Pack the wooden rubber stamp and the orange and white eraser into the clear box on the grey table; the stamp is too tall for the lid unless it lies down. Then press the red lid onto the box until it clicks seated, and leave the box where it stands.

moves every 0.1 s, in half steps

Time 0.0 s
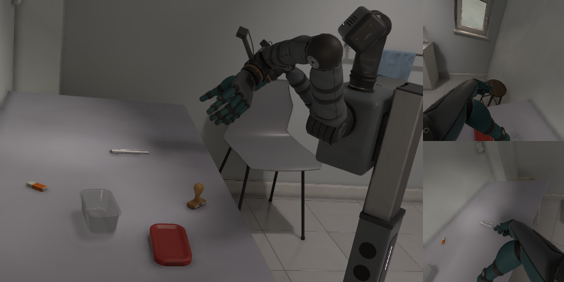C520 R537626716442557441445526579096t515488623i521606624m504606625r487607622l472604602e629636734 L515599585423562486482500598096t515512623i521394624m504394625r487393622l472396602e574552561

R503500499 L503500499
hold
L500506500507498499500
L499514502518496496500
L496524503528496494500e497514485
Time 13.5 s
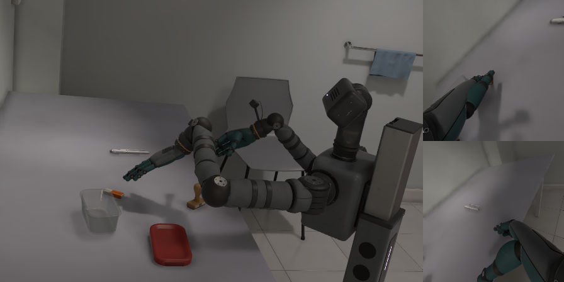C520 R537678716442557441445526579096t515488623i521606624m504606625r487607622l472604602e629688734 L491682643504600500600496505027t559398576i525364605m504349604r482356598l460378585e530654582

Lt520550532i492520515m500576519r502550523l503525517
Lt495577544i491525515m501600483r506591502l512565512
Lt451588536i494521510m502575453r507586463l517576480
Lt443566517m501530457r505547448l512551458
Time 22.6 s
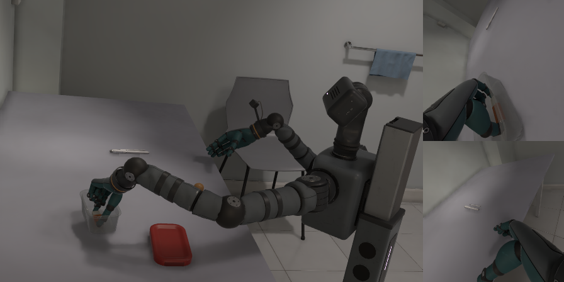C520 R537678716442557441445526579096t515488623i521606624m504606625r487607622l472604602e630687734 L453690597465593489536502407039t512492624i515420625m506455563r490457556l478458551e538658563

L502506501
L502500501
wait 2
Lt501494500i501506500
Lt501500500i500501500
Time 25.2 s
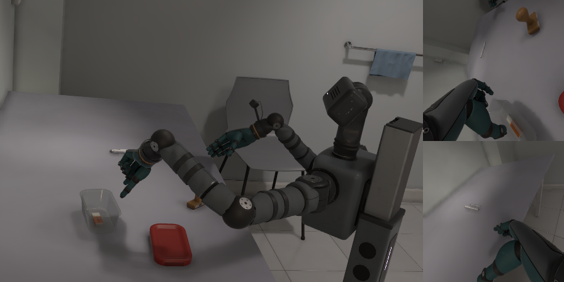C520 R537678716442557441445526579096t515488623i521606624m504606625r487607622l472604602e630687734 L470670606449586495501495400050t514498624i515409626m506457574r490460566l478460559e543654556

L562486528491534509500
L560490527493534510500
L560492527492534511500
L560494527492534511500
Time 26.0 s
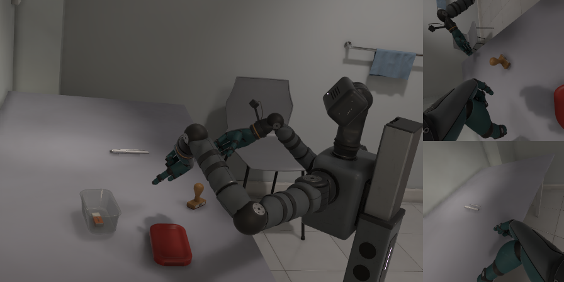C520 R537678716442557441445526579096t515488623i521606624m504606625r487607622l472604602e630687734 L495667618437577514454478414050t514498624i515409626m506457574r490460566l478460559e549654550

L560498527492534511500
L560500527492536511500
L559504526492536511500
L558506528492534511500
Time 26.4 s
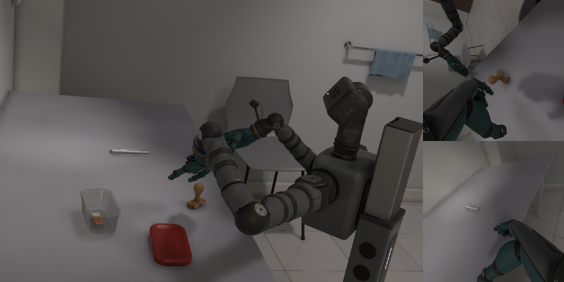C520 R537678716442557441445526579096t515488623i521606624m504606625r487607622l472604602e630687734 L508667625436572526436467431050t514498624i515409626m506457574r490460566l478460559e550653549

L559508526490534511500
L559510526490534511500
L559510526492534511500
L559510526492534511500
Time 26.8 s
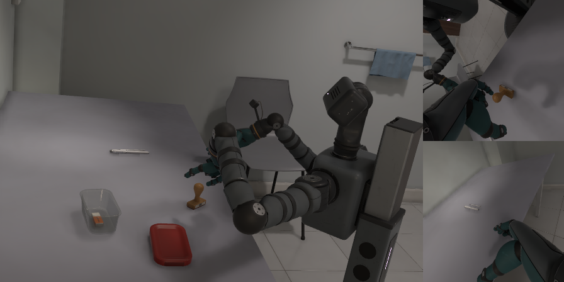C520 R537678716442557441445526579096t515488623i521606624m504606625r487607622l472604602e630687734 L521669631437569537424457452050t514498624i515409626m506457574r490460566l478460559e549654550

L549510523493530510500e491498513
L536508517495522506500e493494510
L522504509496512503500e492498507
L510500503
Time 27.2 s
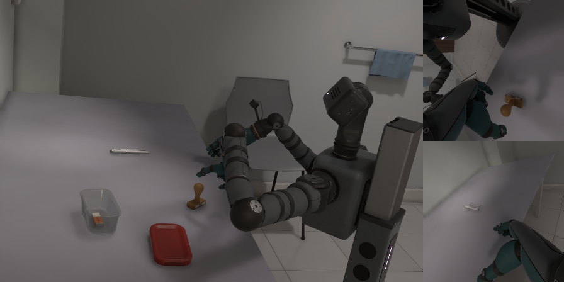C520 R537678716442557441445526579096t515488623i521606624m504606625r487607622l472604602e630687734 L529671635440567544420450467050t514498624i515409626m506457574r490460566l478460559e547653552

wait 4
L502500501
hold
hold
hold
L495506504t501494500i500505500
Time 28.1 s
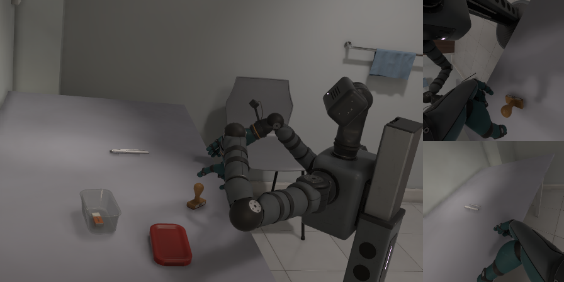C520 R537678716442557441445526579096t515488623i521606624m504606625r487607622l472604602e630687734 L529671635441567544419451467050t514498624i515409626m506457574r490460566l478460559e547653552

L486516509t501488500i500511500
L479526514t500497500i500501500
L475532518t500494500i500505500m500500499r500500499
L477528517502502501500t500499500i500502500m499500500r499500500
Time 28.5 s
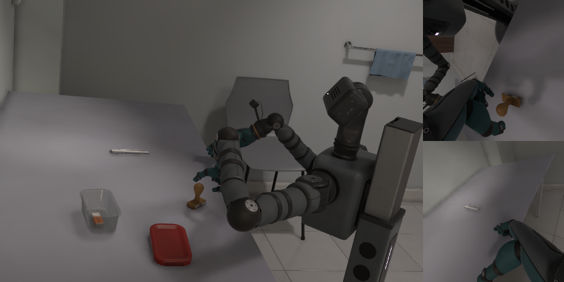C520 R537678716442557442445526579096t515488623i521606624m504606625r487607622l472604602e630687734 L524676638441567544419451467040t515490624i515415626m506457574r490460566l478460559e545654554

L481522515t500496500i500504500m500500501r499500500
L488514510t500499500i500502500m500500501r500500501
L495508506t500492499i500509499m500500498r501500498l501500499
L499504502t499500500i500501500m500500499r501500500l501501500
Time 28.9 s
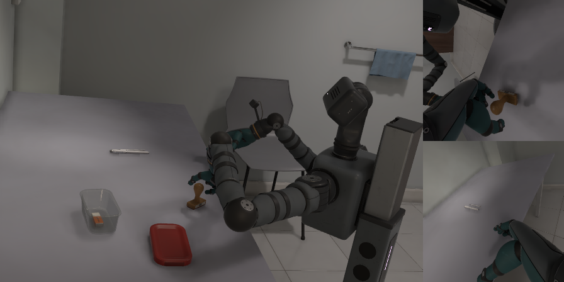C520 R537678716442557441445526579096t515488623i521606624m504606625r487607622l472604602e630687734 L521680641441567545419451468032t515485624i515421625m506457574r490460566l479460559e544655555

Lt500493499i500507499m500500499r500500499l500500499
Lt500502500i500497500m500500501r500500501l500500501
hold
Lt500499501i500502501
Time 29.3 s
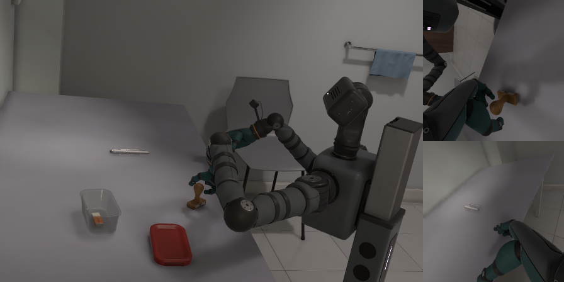C520 R537678716442557441445526579096t515488623i521606624m504606625r487607622l472604602e630687734 L521680641441567545419451468030t515484624i515422625m506457574r490460566l479461560e544656555

Lt500492500i500510500
Lt500488500i500512500
Lt500488500i500513500
Lt500490500i500508500
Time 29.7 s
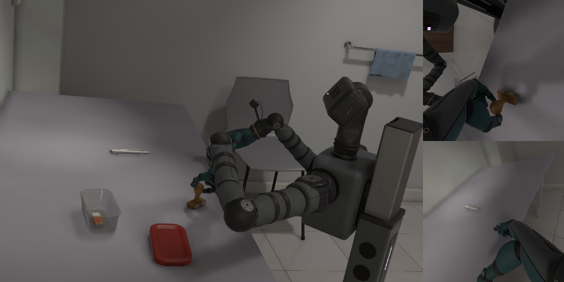C520 R537678716442557441445526579096t515488623i521606624m504606625r487607622l472604602e630687734 L521680641441567545419451468016t515475625i515432626m506457574r490460566l479461560e544656555

Lt501498499i501504498
Lt501492497i502510496m500500498r500500497l500500498
Lt502485495i503516494m500500497
L502496501t501484495m500500497r500500497l501500497
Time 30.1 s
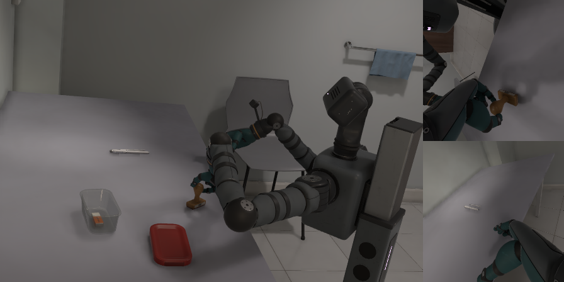C520 R537678716442557441445526579096t515488623i521606624m504606625r487607622l472604602e630687734 L521680641441567545419451468015t515475624i516434625m506457572r490460564l479461558e544656555

L502482501t501483496i502516496m500500497r500500497
L500466500500498500500m500500497l501499497
L494462495503492495500t502484496m500500497r500500497
L486468488507484490500m500500497l500500498
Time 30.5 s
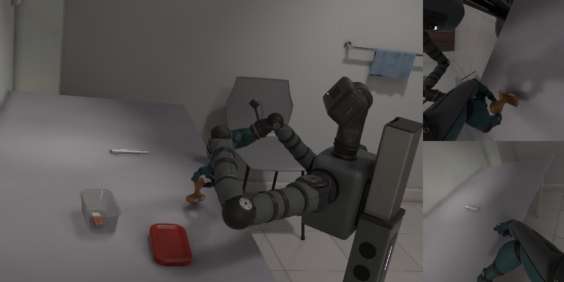C520 R537678716442557441445526579096t515488623i521606624m504606625r487607622l472604602e630687734 L520674640441567544419452465014t515474624i516433626m506456568r491460561l479460555e543655557

L477482483512476486500m500500497r499500497l500500498
L472490481513472484500
L470496480514472482500i502517495m500500497r500499498l500499498
L470496480514472482500
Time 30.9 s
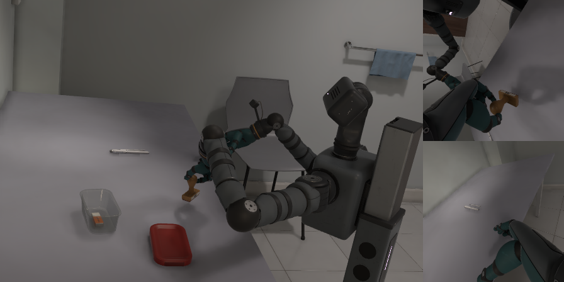C520 R537678716442557441445526579096t515488623i521606624m504606625r487607622l472604602e630687734 L514672636441571539423466446014t515474624i516434626m506456565r490460558l479460553e546654553

L471496478514470482500
L470496480514470482500m500499499r499499499l500499499
L470496480514470482500
L470496480514472482500
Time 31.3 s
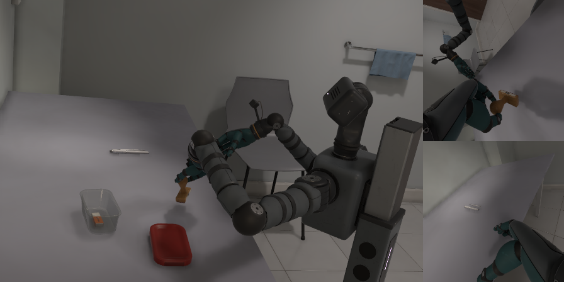C520 R537678716442557441445526579096t515488623i521606624m504606625r487607622l472604602e630687734 L507671631443575534434483427015t515474624i516434626m506456563r490458557l478458551e549654550

L471496478514472482500t503485496r500498499
L471496478514470482500
L470496480514470482500
L470496480514472482500
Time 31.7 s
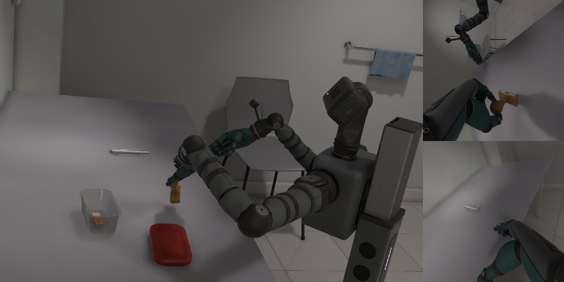C520 R537678716442557441445526579096t515488623i521606624m504606625r487607622l472604602e630687734 L500671626447579530451500413015t515474624i516434626m506455563r490457556l478458551e552654548

L470496480514472482500
L470494480513470484500
L470494480513470484500
L470496480514472482500
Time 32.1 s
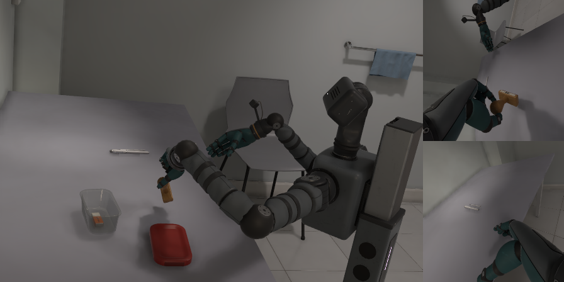C520 R537678716442557441445526579096t515488623i521606624m504606625r487607622l472604602e630687734 L493670622452583527472515405015t515474624i516434626m506455563r490457556l478458551e553654547

L470496480514472482500
L471496478514470482500
L471496478514470482500
L471496478514470482500
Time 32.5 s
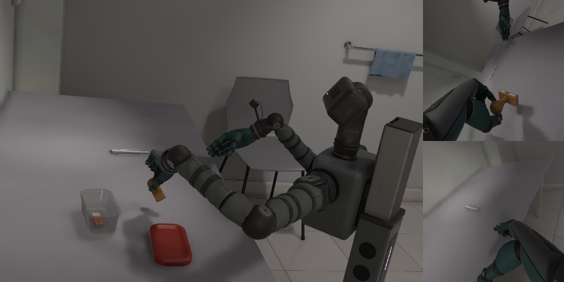C520 R537678716442557441445526579096t515488623i521606624m504606625r487607622l472604602e630687734 L487670617458587527493526404015t515474624i516434626m506455563r490457556l478458551e554654546

L468494479514470482500
L468496479514472482500
L470496480514472482500
L471496478514470482500
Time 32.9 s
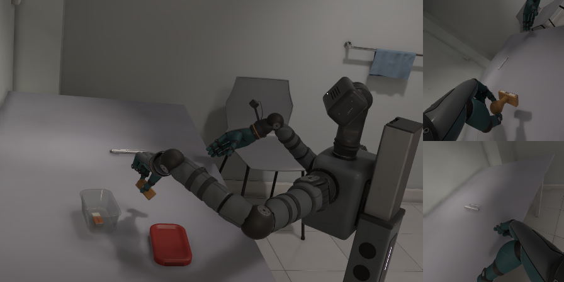C520 R537678716442557441445526579096t515488623i521606624m504606625r487607622l472604602e630687734 L479669613464589528519536409015t515474624i516434626m506455563r490457556l478458551e553654547

L471494478513470484500
L470494480513472484500
L470496480514472482500
L469496477514470482500
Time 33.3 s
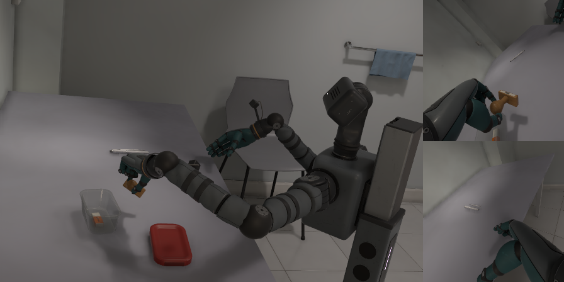C520 R537678716442557442445526579096t515488623i521606624m504606625r487607622l472604602e630687734 L472669608470591530543540419015t515474624i516434626m506455563r490457556l478458551e552654548

L471494478514470482500
L471494478514470482500
L471496478514470482500
L469496477514472482500
